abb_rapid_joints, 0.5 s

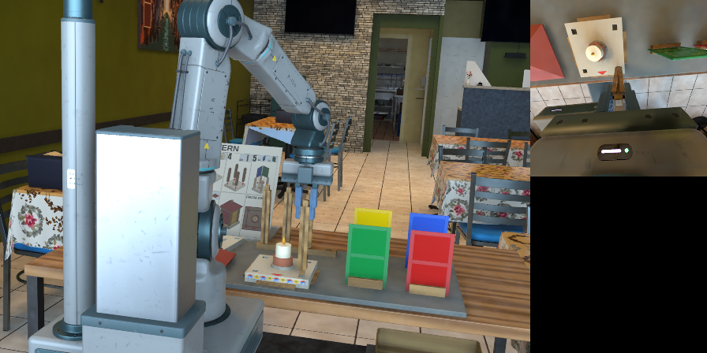R joints -10 -1 -41 127 -1 54 -30, 348 -180 183, 1 -1 -100, -2 -100 1, 20. Torso joints 491. Base. Camera -994 -339 504, 97 18 -17, 20 -98 5
MoveAbsJ [-9.8,-0.9,-41.4,126.7,-0.8,53.5,-29.9], vmax, fine, tool0;
g_MoveTo 19.7;
Set_torso [491.5];
Set_base [0.0,0.0,0.0];

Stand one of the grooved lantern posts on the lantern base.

MoveAbsJ [-9.4,0.5,-41.6,128.1,0.4,51.0,-31.3], vmax, fine, tool0;
g_MoveTo 11.7;
